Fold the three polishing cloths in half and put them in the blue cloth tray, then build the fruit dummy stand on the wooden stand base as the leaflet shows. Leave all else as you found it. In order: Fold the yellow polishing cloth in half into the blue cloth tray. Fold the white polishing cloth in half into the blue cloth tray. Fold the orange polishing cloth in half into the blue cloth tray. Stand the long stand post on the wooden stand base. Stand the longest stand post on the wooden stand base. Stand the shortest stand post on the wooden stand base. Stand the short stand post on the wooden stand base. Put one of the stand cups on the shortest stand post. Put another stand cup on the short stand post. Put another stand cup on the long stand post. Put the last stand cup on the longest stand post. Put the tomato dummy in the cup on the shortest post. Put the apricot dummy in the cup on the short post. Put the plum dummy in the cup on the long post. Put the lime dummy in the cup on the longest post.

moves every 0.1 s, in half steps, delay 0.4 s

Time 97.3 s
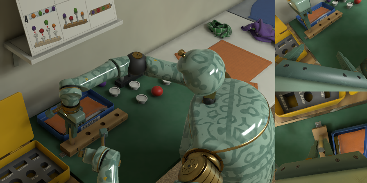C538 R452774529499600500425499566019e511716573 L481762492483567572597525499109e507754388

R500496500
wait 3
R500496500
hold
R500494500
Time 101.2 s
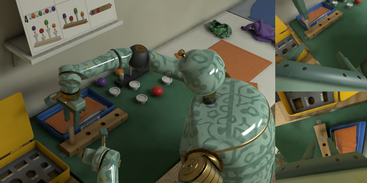C538 R453760530500600500425500566040e512707572 L481762492483567572597525499109e508754388

R553474560
R557480564
R558486566
R558492569
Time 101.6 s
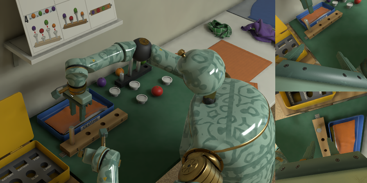C538 R459756537499600500425500566040e516704583 L481762492483567572597525499109e508754388

R557494570
R557496570
R557496570
R557496570
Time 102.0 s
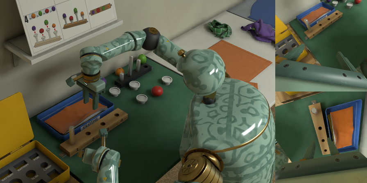C538 R470752550499600500425499566040e525701598 L481762492483567572597525499109e508754388

R558496569
R558496569
R557496570
R557496570
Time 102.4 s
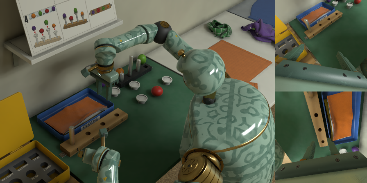C538 R482751565499600500425499566040e537701612 L481762492483567572597525499109e508754388

R557496570
R555496571
R551498572
R542498575
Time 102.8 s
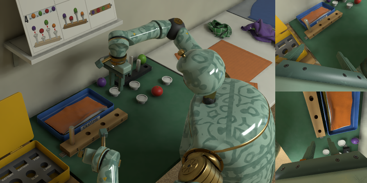C538 R494750580499600500425499566040e552702623 L481762492483567572597525499109e508754388

R531500580
R520500583
R510500587
R507502590
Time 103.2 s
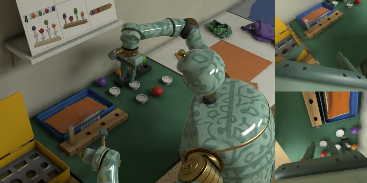C538 R505749595499600500425499566040e568705630 L481762492483567572597525499109e508754388

R507502590
R507504590
R506502591
R503504591
